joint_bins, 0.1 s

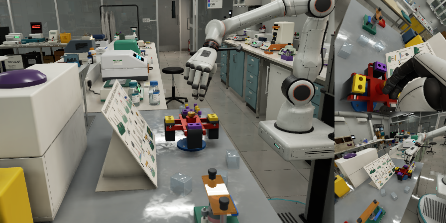R joints 13 -13 122 27 67 -115, 504 44 1046, 18 -1 -98, 50 86 8, 24, tips 21 44 176, 33 89 178, 9 89 178, -14 57 94, -30 56 84. Torso joints 449. Base. Camera 770 1228 1374, -10 -94 -31, -99 11 -2

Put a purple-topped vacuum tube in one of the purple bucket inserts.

128 128 128 128 128 128 46 128 128 128 128 128 128 128 128 128 128 128 128 128 128 128 128 112 135 128
